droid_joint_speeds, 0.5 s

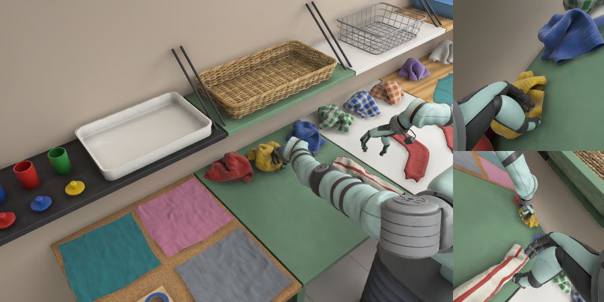R joints 31 61 -33 130 68 -83 61, 431 -198 143, 0 0 -100, 91 42 0, 41, tips 12 13 105, 18 66 105, 4 66 106. L joints 73 2 -65 21 48 -36 50, 679 -3 14, 11 -3 -99, -97 21 -11, 19, tips 12 -23 104, 18 -54 105, 3 -55 105. Torso joints 238. Base. Camera -129 776 1028, 63 -43 -65, -58 -81 -4

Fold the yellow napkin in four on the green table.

[0.00, 0.00, 0.00, 0.00, 0.00, 0.00, 0.00, 0.49, 0.000, 0.000, 0.000, 0.000, 0.000, 0.000, 0.000, 0.000, 0.000, -0.01, 0.01, 0.00, 0.02, -0.01, -0.01, 0.02, 0.91, 0.000, -0.008, 0.000, 0.000, 0.014, 0.000, 0.000, 0.012, 0.000, 0.000, 0.000, 0.000, 0.000]
